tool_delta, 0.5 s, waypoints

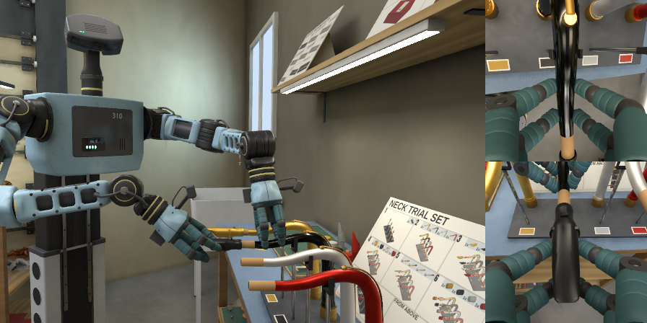R -67 251 778, 79 61 8, 11 -1 -99, 18, tips 19 -18 129, 19 17 130, -19 5 125, -19 -4 125. L 68 234 797, 15 96 -23, 8 -24 -97, 12, tips 19 13 130, 19 -15 131, -19 -13 130, -19 13 130. Base. Camera 427, 0 7 100, 100 -1 0

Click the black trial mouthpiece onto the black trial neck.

R512500516500500500485t500532484i500453459m500468474r500530474 L493500499500500500488t500471482i500544465m500542466r500458467 B500500500
